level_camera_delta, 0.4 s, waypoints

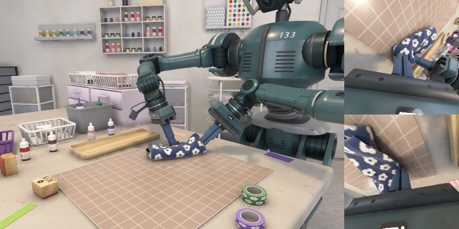R -1 249 736, 37 93 -6, -37 21 90, 3. L 101 229 691, -67 74 6, -74 -67 5, 2. Base. Camera 271, 0 21 98, 100 1 0

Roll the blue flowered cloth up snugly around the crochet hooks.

R496501508500500500516 L497501503500500500504 B500500500
